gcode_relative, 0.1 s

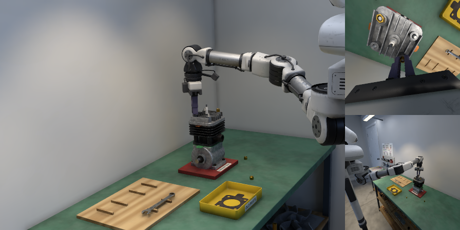R 839 -254 251, 0 0 -100, -62 79 0, 12. Base. Camera -60 1241 680, 54 -80 -25, -84 -55 -6

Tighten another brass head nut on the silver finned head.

G91 G1 X0.0 Y0.0 Z0.0 A0.1 B0.0 C-0.2 S27.1
